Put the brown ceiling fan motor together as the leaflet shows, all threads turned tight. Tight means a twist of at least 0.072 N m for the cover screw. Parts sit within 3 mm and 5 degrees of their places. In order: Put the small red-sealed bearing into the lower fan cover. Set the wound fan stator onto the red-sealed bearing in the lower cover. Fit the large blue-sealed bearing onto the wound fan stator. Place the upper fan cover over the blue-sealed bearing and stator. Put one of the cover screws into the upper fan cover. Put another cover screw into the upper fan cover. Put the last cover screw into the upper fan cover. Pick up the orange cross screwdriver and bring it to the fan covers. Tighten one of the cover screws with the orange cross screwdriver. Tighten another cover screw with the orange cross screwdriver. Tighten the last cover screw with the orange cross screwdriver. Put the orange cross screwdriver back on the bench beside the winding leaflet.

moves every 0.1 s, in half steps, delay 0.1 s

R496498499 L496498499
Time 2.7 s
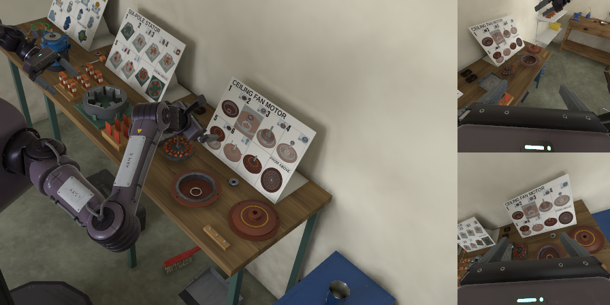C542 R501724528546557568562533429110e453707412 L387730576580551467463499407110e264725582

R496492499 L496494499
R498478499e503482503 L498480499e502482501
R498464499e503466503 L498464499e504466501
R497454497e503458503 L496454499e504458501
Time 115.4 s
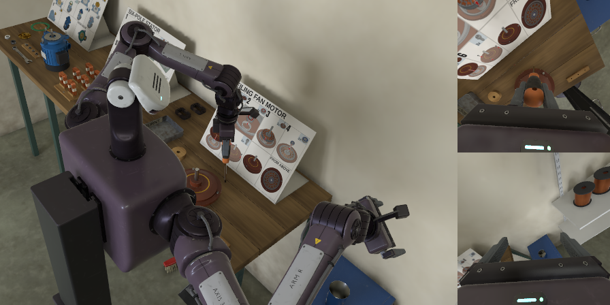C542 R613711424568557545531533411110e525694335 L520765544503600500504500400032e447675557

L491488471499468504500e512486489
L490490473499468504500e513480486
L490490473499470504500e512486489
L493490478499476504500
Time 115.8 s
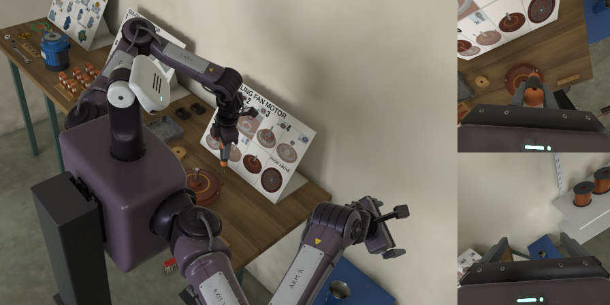C542 R613711424568557545531533411110e525694335 L519763537500600500529500404032e449671554

L495492485499476502500
L496496494500450500500e502494494
L496498499500418500500e499496497
L498498499500404500500
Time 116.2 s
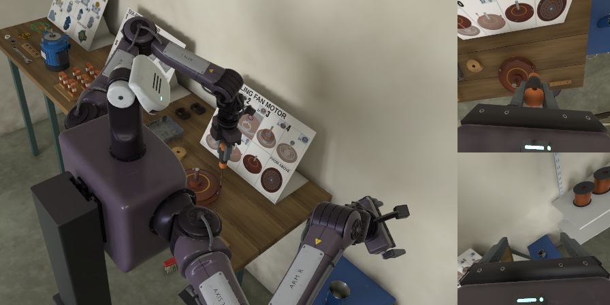C542 R613711424568557545531533411110e525695335 L518762534498600499554500416032e450670553

L497498501500400500500e499500502
L496500501500400500500
L498498499500402500500e499508504
L496500501500400500500e498498499
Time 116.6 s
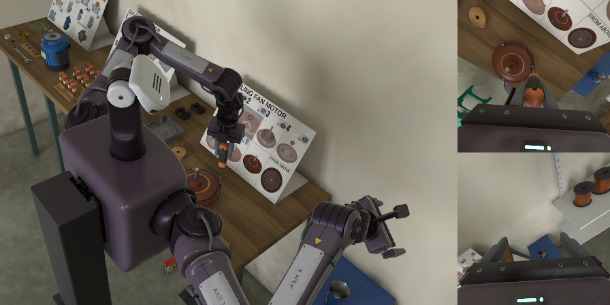C542 R613711424568557545531533411110e525694335 L518761534500600498597500476032e449671554

L497498501500400500500e498496499
L498498499500400500500
L496498501500400500500e500500500
L496498501500400500500e501494496
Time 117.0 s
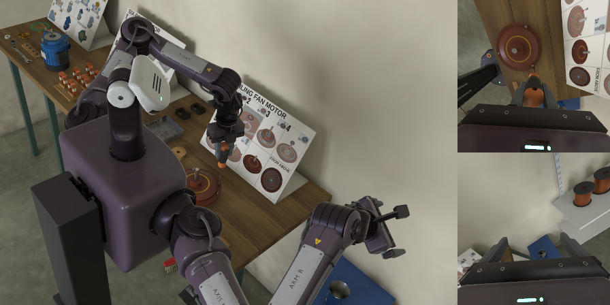C542 R613711424568557545531533411110e525695335 L518761533501600498586500550032e448672555

L497498501500402500500e503500499
L497500501500402500500e505496498
L497498501500400500500
L496498499500400500500e506506500
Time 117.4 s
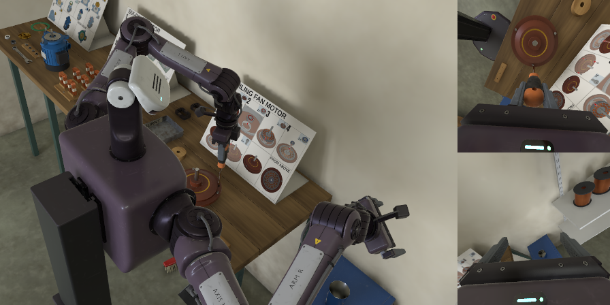C542 R613711424568557545531533411110e525694335 L518762534502600500527500596032e448670554

L496500501500408500500e505492493
L496498501500444500500
L496498499501480498500
hold
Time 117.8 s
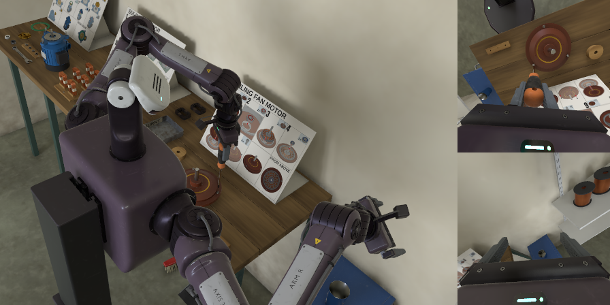C542 R613711424568557545531533411110e525695335 L518762534501600501466500594032e449670554

L497498501
L497500501
L494512498
L492522497
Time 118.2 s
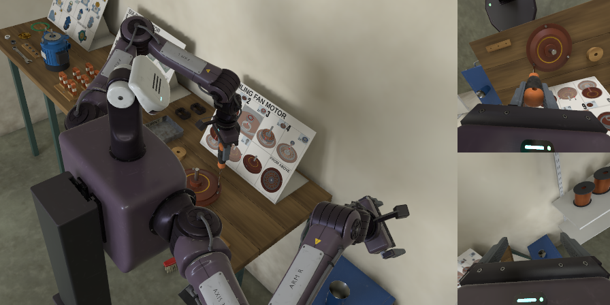C542 R613711424568557545531533411110e525695335 L518762534502600501464500593032e448670554

L494520498
L496514501
L497512501
L498512499
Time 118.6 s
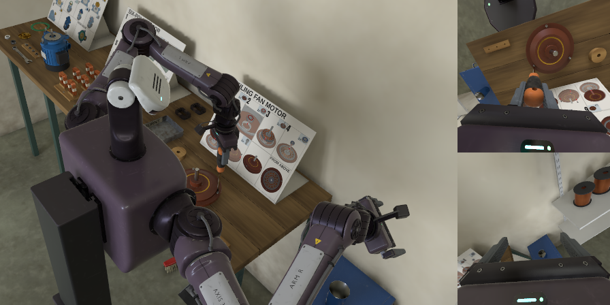C542 R613711424568557545531533411110e525695335 L517766534502600501464499593032e449672555

L496508499
hold
hold
hold
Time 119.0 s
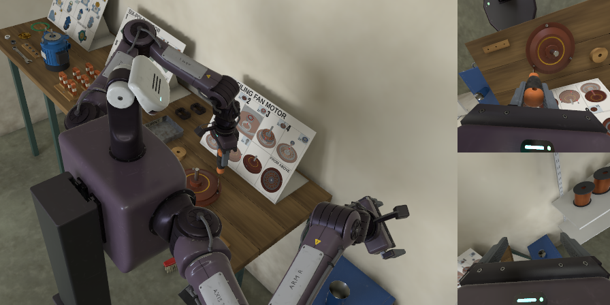C542 R613711424568557545531533411110e525695335 L517767533502600501464499593032e450673555

L497504501499544502500e506490494
L496504499500588500500
L495504496500602500500e506482489
L495504496500606500500
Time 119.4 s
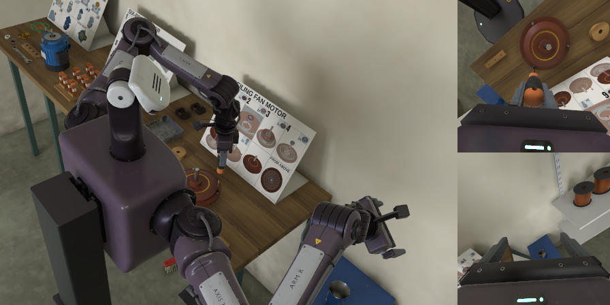C542 R613711424568557545531533411110e525694335 L518767533502600500506500600032e449671554

L494504498500606500500e507480486
L494504498500604500500
L494504498500604500500
L494504498500606500500e508498496
